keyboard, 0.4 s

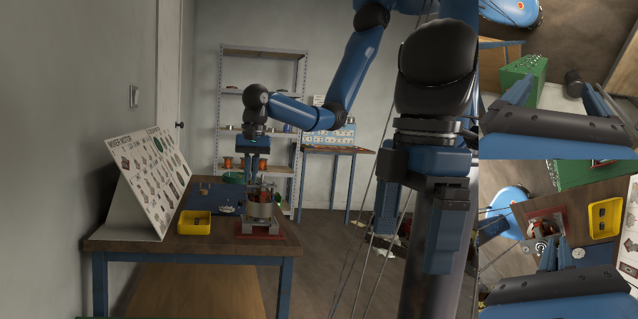R 43 190 838, 0 100 0, -100 0 -3, 9. L 219 149 355, 0 100 0, 7 0 -100, 94. Base. Camera 350, 1 16 99, 100 -6 0

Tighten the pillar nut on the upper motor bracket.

R> e43 z15
